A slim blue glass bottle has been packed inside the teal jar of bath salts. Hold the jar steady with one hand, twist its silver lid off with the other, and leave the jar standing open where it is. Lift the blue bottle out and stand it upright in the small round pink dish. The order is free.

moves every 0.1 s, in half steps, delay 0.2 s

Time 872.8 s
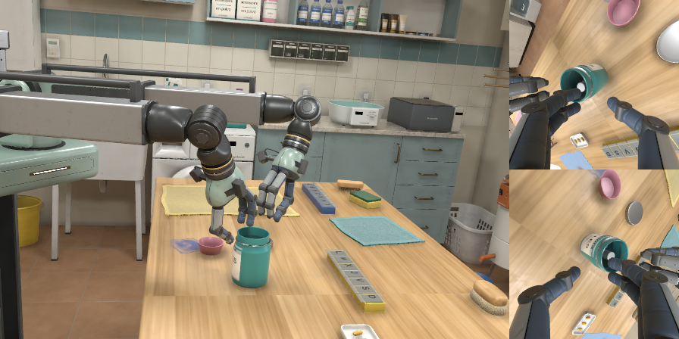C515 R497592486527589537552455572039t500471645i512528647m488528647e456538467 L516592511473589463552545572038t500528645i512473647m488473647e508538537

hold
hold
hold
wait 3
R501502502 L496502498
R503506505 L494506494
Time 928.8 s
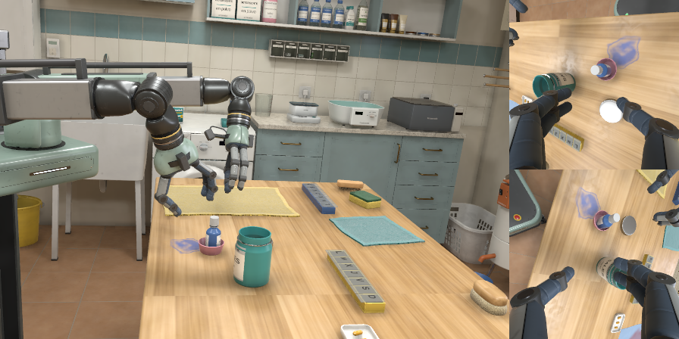C515 R472583494532590530584459535058t500462645i512536646m488537646e427531478 L493588542500590457465541584067t500543646i512458647m488458647e467535566

R488486431515580504500m500502500 L511502455491428516500t500504500i500496500m500496500
R485486431517582503500t500497500i500503500m500503500 L508500454489430517500t500506500i500494500m500494500
R483486432517582501500 L508498454485430517500t500504500
R483486432521580498500t500497500i500503500m500503500 L506496455483430518500t500505500i500494500m500494500
R482484433521580496500 L507496457481430518500
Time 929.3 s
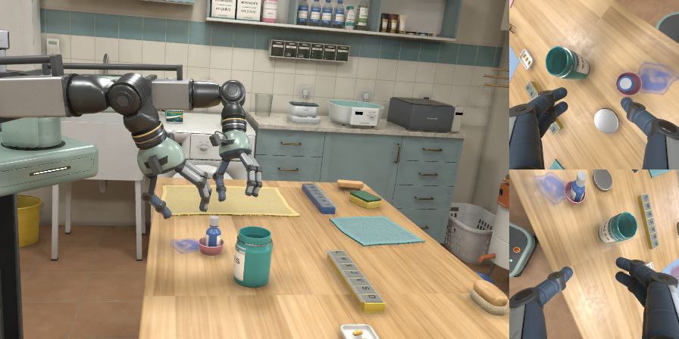C515 R470581480542589518590462479063t500460645i512539646m488540646e420529473 L495589532512588455424537553079t500549646i512453647m488453647e463536559

R481482431523578494500t500497500i500503500m500503500 L506494458479430519500t500506500i500495500m500495500
R479482432524578493500 L503492457476432518500i500496500
R477482433525578491500t500497500i500503500m500503500 L503492457474432519500t500506500i500494500m500494500
R476480435526578488500 L501490458473434521500i500496500
R474480436526578485500t500497500i500503500m500503500 L502490460471436522500t500505500i500495500m500494500
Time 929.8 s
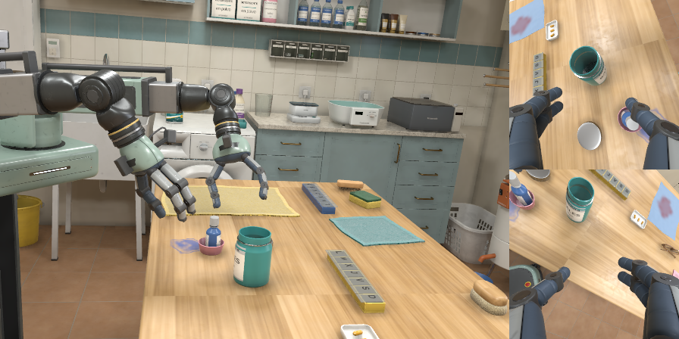C515 R465577463552585502552470420071t500456645i512543646m488543646e409528467 L497588521526584452404526493094t500556646i512445647m488445647e456538552

R472478437528576484500 L501488461470438520500
R471478438528574481500t500497500i500503500m500503500 L501490468473446518500t500503500i500496500
R470478441528570481500m500502500 L499492477477460513500
R474482450525560483500 L500494486486476507500
R480486463519544485500m500501500
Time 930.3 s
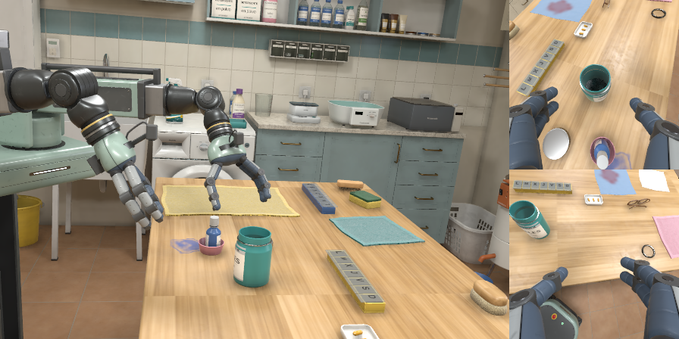C515 R460573449558580488499485401077t500452645i512546646m488546647e401528464 L498586513536579450415507448105t500562646i512439647m488439647e451539547

R487490477511528491500
hold
hold
hold
hold
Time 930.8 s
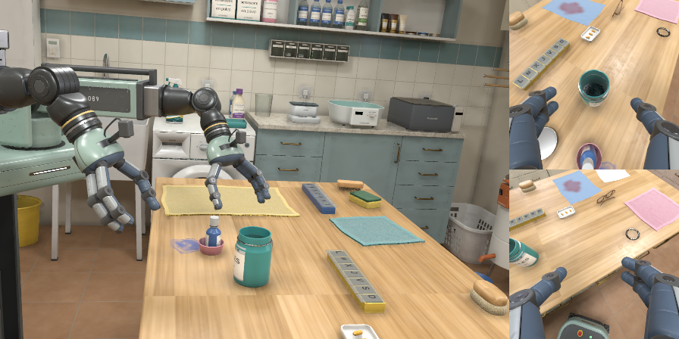C515 R456570441561577478467500406079t500451645i512547646m488548647e396527463 L498585511539577449420500439107t500563646i512438647m488439647e449539546

hold
L502508496
L507520488t500499500
L514540481i500501500
L521554474i500499500m500499500
L523564470t500492501i500505501m500505501
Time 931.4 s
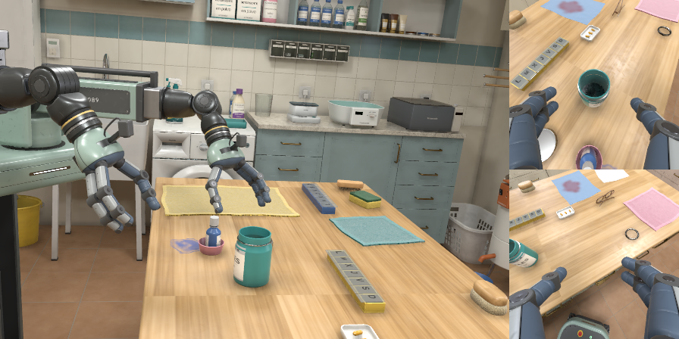C515 R456570441561577478467500406079t500451645i512547646m488548647e396527463 L499588510539577449420500440107t500562646i512438647m488439647e450540546

L523564470t500497500i500504500m500503500
L520556472t500495500
L518544476t500489501i500509501m500509501
L514532481t500501500i500500499m500500499
L511522483t500494500i500506500m500506500
